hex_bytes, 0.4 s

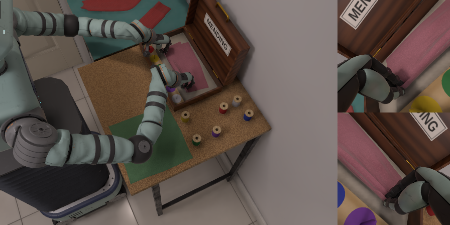R 63 1161 687, 6 100 3, 90 -6 43, 0, tips 13 32 104, 16 43 106, 3 46 104. L -21 1163 867, 7 100 4, -90 8 -43, 0, tips 13 -30 104, 19 -41 105, 4 -44 104. Base. Camera 1189, 0 90 44, 100 0 0

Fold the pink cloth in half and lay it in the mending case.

800800800800800800A9F7F16BE85180D9468407FD8BA81F800800800800800800ACE7E292684880F69E8417FB74F818800800800
